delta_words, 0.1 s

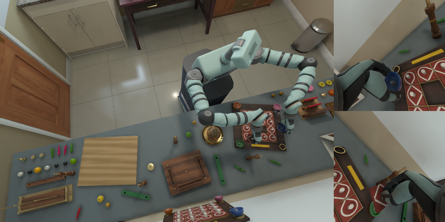R 480 1034 181, 0 100 0, 18 0 -98, 5, tips 13 29 105, 20 48 105, 5 45 105. L 686 1055 254, -1 100 0, -38 0 92, 43, tips 13 -9 104, 20 -65 105, 6 -65 105. Base. Camera 1182, -6 94 35, 100 7 0

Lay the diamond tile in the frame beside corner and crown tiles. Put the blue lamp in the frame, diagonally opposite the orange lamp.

R right 5 down 1 away 4 ccw 1 close 5t500508498i499497499m500496499 L right 2 down 1 near 3 close 15t500491499i499505499m500504499 B500500500
